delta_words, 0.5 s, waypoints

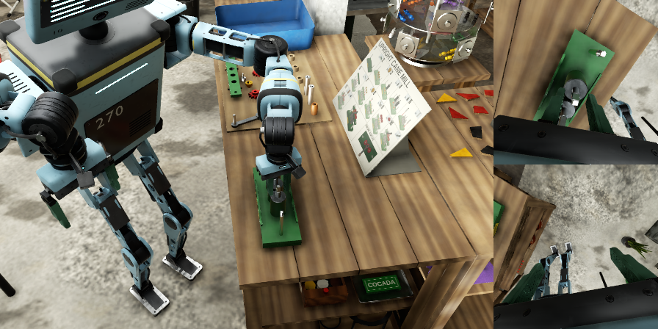R -334 622 528, 0 100 0, -63 0 -78, 110. L 54 867 768, 0 100 -1, -94 0 -34, 36. Base. Camera 1012, -3 71 71, 100 4 0

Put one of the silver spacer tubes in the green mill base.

R right 0 L right 2 up 36 away 6 tipaway 0 B500500500
